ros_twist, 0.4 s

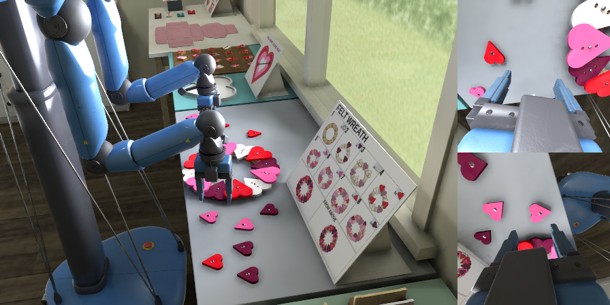R 385 -247 66, 0 0 -100, -98 19 0, 68. L 379 180 66, 0 0 -100, -27 -96 0, 90. Base. Camera 392 -1194 795, 3 85 -53, 100 -7 -4

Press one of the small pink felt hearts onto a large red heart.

right_twist: {linear: {x: 0.156, y: -0.142, z: -0.037}, angular: {x: 0.02, y: 0.01, z: 1.07}}
right_gripper: {position: 0.068}
left_twist: {linear: {x: 0.000, y: 0.000, z: 0.000}, angular: {x: 0.00, y: 0.00, z: 0.00}}
left_gripper: {position: 0.090}
cmd_vel: {linear: {x: 0.000, y: 0.000}, angular: {z: 0.000}}
